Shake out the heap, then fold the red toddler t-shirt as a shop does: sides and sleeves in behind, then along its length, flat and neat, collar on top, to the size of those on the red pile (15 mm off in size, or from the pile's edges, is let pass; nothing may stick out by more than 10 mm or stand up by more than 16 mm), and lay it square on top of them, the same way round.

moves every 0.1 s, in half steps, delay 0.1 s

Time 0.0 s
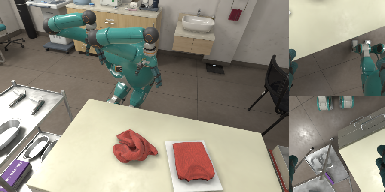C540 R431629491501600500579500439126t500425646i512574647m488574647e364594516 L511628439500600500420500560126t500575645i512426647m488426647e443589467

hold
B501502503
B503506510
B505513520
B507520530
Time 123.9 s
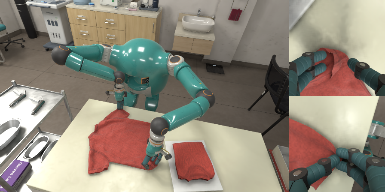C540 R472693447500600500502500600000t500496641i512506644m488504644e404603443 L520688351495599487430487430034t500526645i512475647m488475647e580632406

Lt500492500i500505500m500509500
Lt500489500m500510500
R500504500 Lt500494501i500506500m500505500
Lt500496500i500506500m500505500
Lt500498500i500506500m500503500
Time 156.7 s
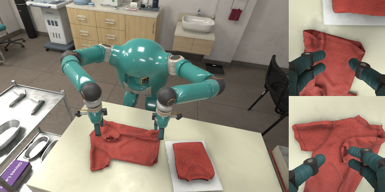C540 R456659377499600505482495598038t500472645i512527647m488527647e416605437 L526658373499600505503505400038t500528646i512474647m488473647e587615410

R480454502491500498500m500501500 L498458484491514498500m500499500
R488474501 L497474490494510500500
R496492501
hold
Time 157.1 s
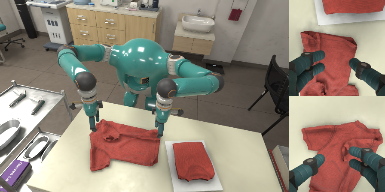C540 R452651377500600500482500598039t500471645i512527647m488528647e412600440 L525651371500600500494500400039t500529646i512473647m488472647e585611411

hold
R501512533500506500500t500503500i500497500m500497500 L505512526t500497500i500502500m500503500
R503524568500512500500t500505499i500496499m500496499 L508524552500502500500t500495499i500505499m500504499
R500530579500512500500t500503500i500497500m500497500 L509530560500506500500t500497500i500504500m500503500
R500532575500512500500t500504499i500496499m500497499 L508534556500506500500t500495499i500504499m500503499
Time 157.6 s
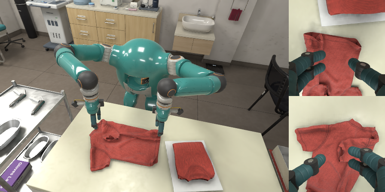C540 R453654384500600500487500599035t500474645i512525647m488526646e407599443 L526653376500600500494500400035t500527645i512475647m488474646e589612412

R501538568500514500500t500512496i500490497m500490497 L508540550500504500500t500487496i500510497m500510498
R500542565500514500500t500504500i500496500m500496500e467498524 L507542548500504500500t500496500i500505500m500504500
R499546561502512499500i500498501m500498501 L507544546502504499500t500498501i500503501m500503501
R500546558502512499500t500499503i500499502m500499502 L506548542502504499500t500500502i500502501m500502501
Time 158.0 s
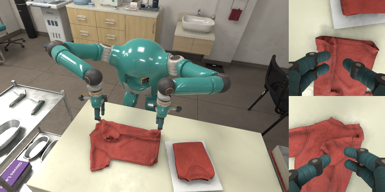C540 R453662400500600499497501600019t500482643i512518645m488519645e397599450 L528662387500600499490499401018t500517643i512483645m488481645e596614415

R499550554502516499500t500502501i500497501m500497501 L503550539500506500500t500497501i500504501m500503501
R498552551500518500500t500504500i500495500m500496500 L502554537500508500500t500496500i500504500m500504500
R497558547500520500500t500505500i500495500m500495500 L502560535502510499500t500496500i500504500m500505500
R496566543500522500500t500505500i500495500m500495500 L501564531500510500500t500496499i500504499m500503499e507514502
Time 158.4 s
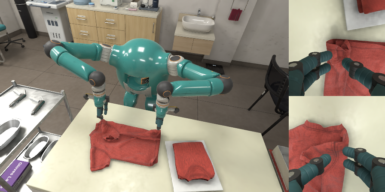C540 R453673412500600499508501600018t500482645i512517647m488517647e391601453 L529673397500600500485500401015t500516645i512485647m488483647e600618417

R495570526500518500500t500505499i500496499m500496499e492512500 L499568517500510500500t500489496i500509497m500508497e504520499
R497566511502512499500t500512495i500490496m500490496e501522489 L499566502t500498500i500502500m500502500e501528496
R501540502t500502499i500498499m500498499e501522489 L499542498501502502500t500494498i500505499m500505499
R500514500500502500500t500497501i500502501m500501501 L499512498t500505503i500496502m500499502
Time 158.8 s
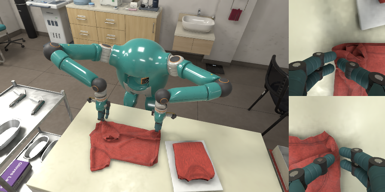C540 R452687418500600500522500598003t500490644i512510645m488511645e389605453 L529688401501600500479500402001t500508643i512492645m488489645e601623416

R500500500t500494503 Lt500504502i500497501
Lm500498501
hold
hold
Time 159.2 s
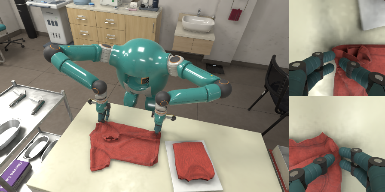C540 R452689418500600500523500597007t500487645i512511646m488511646e389606452 L529689401500600500479500402007t500512645i512489646m488488647e601624416

L500500500
R500502500 L500502500
R500506500 L500506500
R500508500 L500508500
R500508500 L500508500
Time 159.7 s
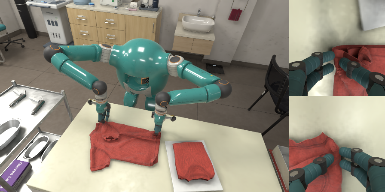C540 R452690418500600500522500597008t500487645i512512646m488512646e389607452 L529690401500600500479500402007t500513646i512488647m488488647e601624416

R500508500 L498508501
R500508500 L498508501
R500510500 L500508500
R500510500 L500508500
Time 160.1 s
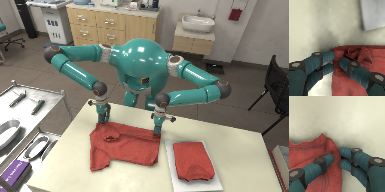C540 R452691418500600500522500597008t500487645i512512646m488512646e390607452 L529692401500600500479500402007t500513646i512488647m488488647e601625416

R501510502 L500508500
L500510500
L500510500t500501500
hold
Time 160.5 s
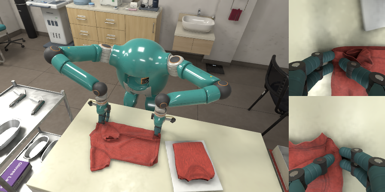C540 R452692418500600499523501597007t500488645i512512646m488512646e390608451 L529693400500600499479499402006t500512645i512488647m488488647e601625416

Lt500502501
Rt500498501
Lt500503502
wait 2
Lt500504502
Rt500498501
Rt500498502
hold
Lt500504502
Lt500505502
hold
R500498500t500496501i500502500m500502500 L500498500t500507502i500498500m500498500
R499468498t500495501 L499464498
R499438496t500493501i500504500m500504500 L501434496t500508501i500496500m500496500
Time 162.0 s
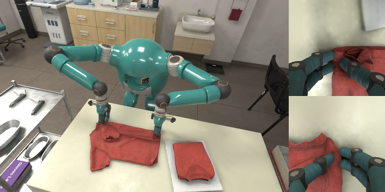C540 R452691418500600499523501597008t500487646i512512646m488512646e390608451 L529692401500600499479499402009t500514646i512488647m488488647e601625416

R498428494t500497499 L500424494t500502500
R497434488t500497499i500505500m500505500 L499430490501502498500t500501499i500495500m500495500
R497440474t500499499 L496438480
R496444464t500496499i500506500m500506500e513476501 L496442472t500503499i500494500m500495500
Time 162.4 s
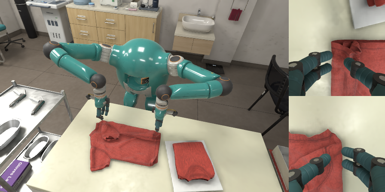C540 R452677417500600500523500597018t500481646i512516646m488516646e389602455 L528677399500600500478500402019t500520646i512484647m488484647e600620417

R497446451t500497500 L496446464m500496500
R498450440t500495500i500506500m500506500 L494450456t500504500i500495500m500495500
R496456428502500499500t500496500 L493454446t500504500i500496500m500496500
R495460416t500494500i500505500m500506500 L493460438502502499500t500505500i500495500m500495500e469484486
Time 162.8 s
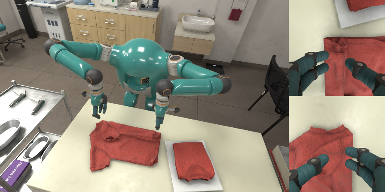C540 R451665406500600500522500597028t500477645i512522646m488522646e393598453 L527665391501600500478501402027t500523646i512478647m488478647e597616415

R495464408i500504500 L491466432t500505500i500495500m500495500
R497472416 L491474438
R497486451 L494488464
L499496490
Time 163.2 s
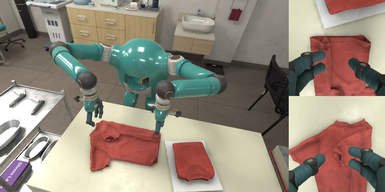C540 R450657388500600501522499597039t500472645i512527646m488527646e403599445 L526657377501600502477502403038t500528646i512473647m488473647e589613411

hold
R500500500
R499502498500500500500
hold
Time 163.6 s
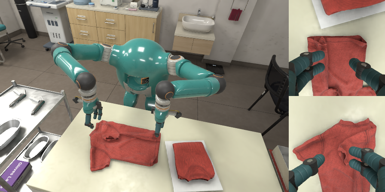C540 R449657386500600501522499597039t500471645i512528646m488528646e404599445 L526657376501600501477501403040t500529646i512472647m488472647e588613411

R500500500 B501501500
B503506500
B506514500
B509522500
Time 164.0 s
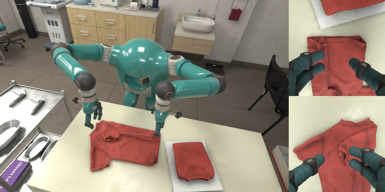C540 R450657385500600501522499597039t500471645i512528646m488528646e404599444 L526656376501600501477501403040t500529646i512472647m488472647e589613410

B512527500
B512528500
L499502498 B511525500
B508519500
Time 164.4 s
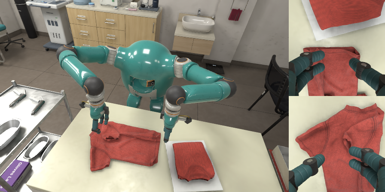C540 R460657378500600501522499597039t500471645i512528646m488528646e414599437 L536657368501600501477501403040t500529646i512472647m488472647e599613403

B505511500
hold
hold
hold
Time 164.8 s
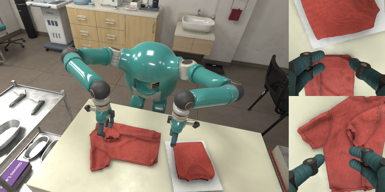C540 R465657374500600501522499597039t500471645i512528646m488528646e419599433 L541657364501600501477501403040t500529646i512472647m488472647e604613400

hold
L502500499
hold
hold
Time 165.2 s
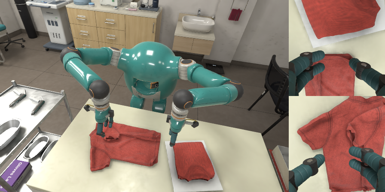C540 R464657374500600501522499597039t500471645i512528646m488528646e419599433 L541657365501600501477501403040t500529646i512472647m488472647e603613400

hold
hold
R502510520500498500500t500501500 L479512500500504500500t500498500i500501500m500501500
R505518540500496500500t500506498i500495499m500496499 L458526499500508500500t500492498i500506499m500506499
R504524545500496500500t500503500i500497500m500497500 L451532497500510500500t500494500i500505500m500505500
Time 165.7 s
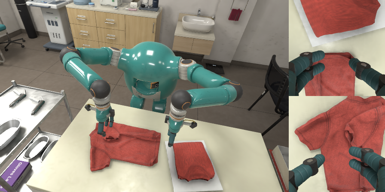C540 R465658377500600501521499598039t500472645i512527646m488528646e418599434 L538659365501600501475501403038t500528646i512473647m488473647e602614399

R504526543500496500500t500504500i500496500m500496500 L455532496498508501500t500495500i500505500m500505500
R505530538500494500500t500503501i500496501m500497501 L460534497499508502500t500497500i500504500m500504500
R503532532t500504500i500496500m500493500 L462536498501510502500t500495500i500505500m500505500
R504534528500496500500t500504500i500495500m500496500 L465540495500510500500i500505500m500505500
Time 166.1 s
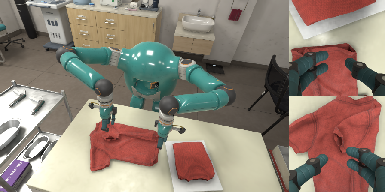C540 R466664386500600500518500598029t500477645i512522647m488523646e412600437 L528666364500600501468501405026t500521645i512479646m488479646e595617396

R503536524500494500500t500504500i500495500m500495500 L471540494498508501500t500496500i500504500m500504500
R502538520500494500500t500504500i500495500m500496500 L476540494499510502500t500496500i500505500m500505500
R501540518500494500500t500504500i500495500m500496500 L477542494501512502500t500496500i500505500m500505500
R500548515500492500500t500504500i500495500m500495500 L481548493500514500500t500498500i500502500m500502500
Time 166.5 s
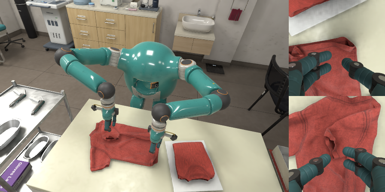C540 R466672391500600500514500599018t500482645i512517647m488517646e409603438 L522675363500600500461500408015t500516645i512484646m488484646e590622394

R499552511500492500500t500504500i500496500m500496500e495516497 L484550494500518500500t500492497i500506498m500506498
R500552506500490500500t500503499i500497499m500498499e498518494 L486550494500520500500t500499500i500502500m500502500
R501546504499490498500t500510496i500492497m500493497e498518494 L489544491498520501500t500496499i500503499m500503499
R500538492t500501500i500498500m500499500 L504536478t500502502i500500501m500499501
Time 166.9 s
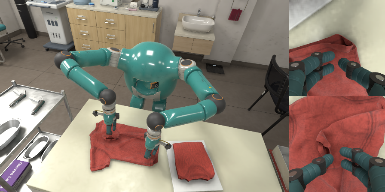C540 R466684393500600500507500600009t500486645i512512646m488513646e408607437 L518686361500600500449501414006t500511644i512488646m488489646e586627392

R498528478500498500500t500506498i500495498m500495499 L517526464500504500500t500497499i500502499m500502499
R498520470t500496503i500503502m500501502 L523516458t500502501i500499501m500499501
R498514470t500501500i500498500m500499500 L524508460
R499508482t500496502i500503501m500502501 L516502477m500499501
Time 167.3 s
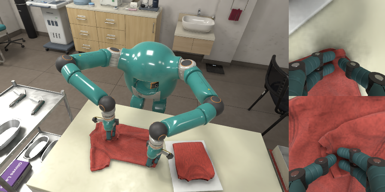C540 R466690389500600500505500600003t500490644i512509646m488510646e410611435 L522691353500600501446501416006t500511645i512489646m488489646e585630392

L506500492
Ri500503501
hold
hold
hold
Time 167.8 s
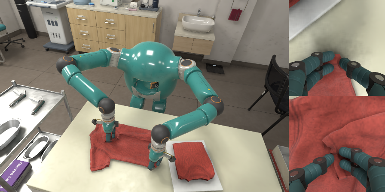C540 R466690387500600500505500600007t500487645i512512647m488511646e411612434 L524691351500600500446500416008t500513645i512488647m488488647e585631392

R499502498 L500502500
R499504498 L500506500
R500508500 L500508500
R501508502 L500508500
R501508502 L500508500
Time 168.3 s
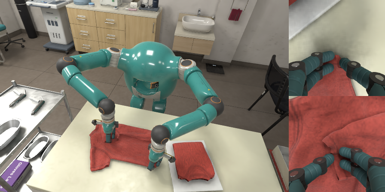C540 R466691387500600500505500600007t500487645i512512647m488511646e411612434 L523692351500600500446500416008t500513645i512488647m488488647e585631392

R500510500 L500508500
R500510500 L500510500
Rm500501501
hold
Rm500502501
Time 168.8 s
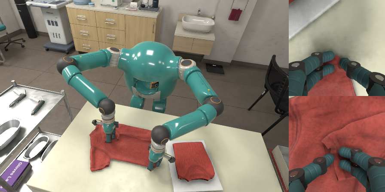C540 R466692387500600500505500600007t500487645i512511646m488511646e411613434 L523693352500600500446500416007t500513645i512488647m488489646e585632392

Ri500502501 L500510500
Lm500498501
Rm500503501 Lm500498502
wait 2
R498474494t500497500i500505501m500506501 L499490498t500504500i500497500m500494502
R496442487t500495500i500508501m500508501 L499470498t500505500i500496500m500492502
R494446479500494500500t500494500 L499460498498496501500t500505500i500495500m500492501
R493468475500488500500t500496500i500503500m500503500 L498464501500492500500m500497499
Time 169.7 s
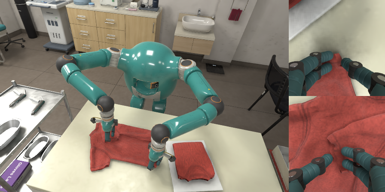C540 R465684385500600500505500600016t500483645i512517647m488517647e411610434 L523689351500600500446500416015t500516645i512485647m488483648e585630392

R491486467500484500500t500496500i500503500m500503500 L496472501500488500500t500505500i500495500m500497499
R487494456500480500500t500496500i500503499 L494476502500486500500
R485498448500478500500t500495500i500505500m500505500 L495476504500486500500t500506500i500494500m500495500
R483498440500476500500t500497500i500503500m500503500 L493480504500486500500t500503500i500496500
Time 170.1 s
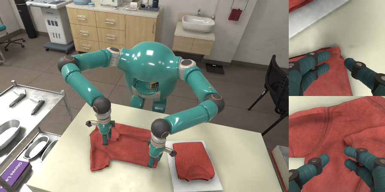C540 R463681377500600500491500600025t500478645i512520647m488520647e413610433 L522682352500600500454500411024t500522645i512480647m488480647e585627392

R482498430500476500500t500495500i500506500m500506500 L491482507500484500500t500506500i500494500m500494500
R478498421500478500500i500504500m500503500 L490486507500484500500t500503500i500496500m500496500
R476500417500478500500t500494500i500506500m500506500 L490490507500486500500t500506500i500494500m500494500
R478500417498480501500 L490494507500488500500
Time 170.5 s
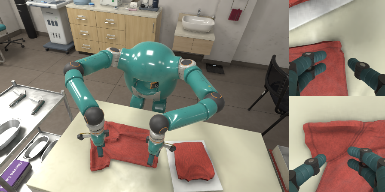C540 R458680361500600501474499597036t500473646i512526647m488526647e421615427 L520679353500600500465500407036t500527645i512474647m488474647e584625392

R484500442498486501500 L493498504500492500500
R493500477 L499500502
R498500494 Li500499500
hold
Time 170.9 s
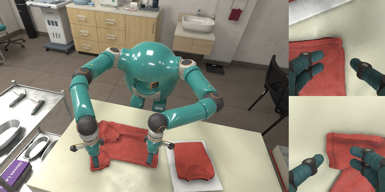C540 R456681351500600501466499594043t500470646i512529647m488529647e432619422 L519678354500600500469500405043t500531645i512471647m488470647e583625392

Rt500501500i500499500m500499500
R500512500
R499528498t500502500i500498500m500498500
R501538498t500503499i500497499m500497499
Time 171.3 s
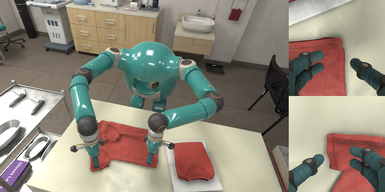C540 R456682351500600500466500594041t500470646i512529647m488529647e431620422 L519678354500600500469500405043t500531645i512470647m488470647e583625392

R501540498t500501500i500499500m500499500
R501528498
R499512498
R500502500
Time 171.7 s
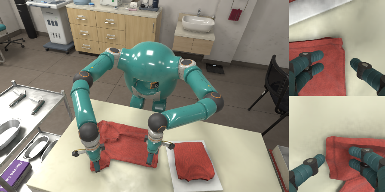C540 R456689350500600500466500594039t500472645i512527647m488528647e432624421 L519678354500600500469500405043t500531645i512470647m488470647e583625392

hold
hold
R500502500
R500508500
R500512500
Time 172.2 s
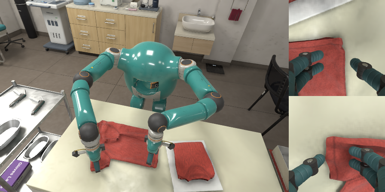C540 R456690350500600500466500594039t500471645i512528647m488528647e432624421 L519678354500600500469500405043t500531645i512470647m488470647e583625392

R500512500
R500510500
R500510500
R500500500
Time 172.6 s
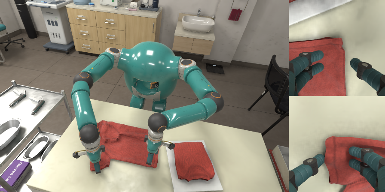C540 R456692350500600500466500594039t500471645i512527647m488528647e432625421 L519678354500600500469500405043t500531645i512470647m488470647e583625392

hold
Rm500500499
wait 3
Ri500499500
R500502500m500500501
R500504500
R500506500
R500508500t500501500i500498500m500499500
Rt500503499i500497499m500497499
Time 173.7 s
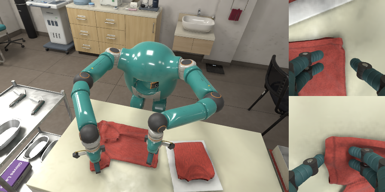C540 R456692350500600500466500594039t500471645i512527647m488527647e432625421 L519678354500600500469500405043t500531645i512470647m488470647e583625392

R499506502t500509498i500493499m500493499
R499506502t500516495i500488497m500488497
R499506502t500522492i500482495m500482495
R499506504t500521491i500482494m500482494
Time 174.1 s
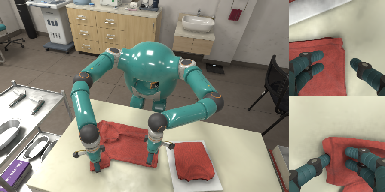C540 R456692351500600500466500594018t500484642i512518644m488519644e431625421 L519678354500600500469500405043t500531645i512470647m488470647e583625392

R499504504t500511496i500489497m500489497
R499502502t500502501i500496500m500496500
R497504503t500498503i500500502m500499502
R497506505t500497503i500501502m500501502
